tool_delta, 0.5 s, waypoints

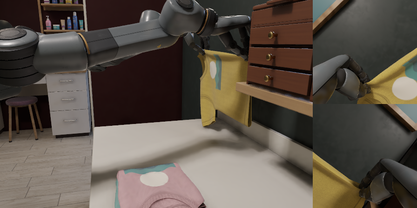R 240 29 670, 58 81 14, 78 -59 18, 0, tips 15 38 124, 24 50 125, 6 52 126, -13 48 121. L 177 27 938, 58 80 14, -78 60 -17, 0, tips 16 -37 124, 24 -52 125, 6 -51 126, -13 -48 121. Base. Camera 310, 0 24 97, 100 1 0

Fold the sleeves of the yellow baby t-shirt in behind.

R500526486493500500500t508541476i498474486m500486492r500500500 L499475486506500500500t507459477i498525487m500516491r500500500
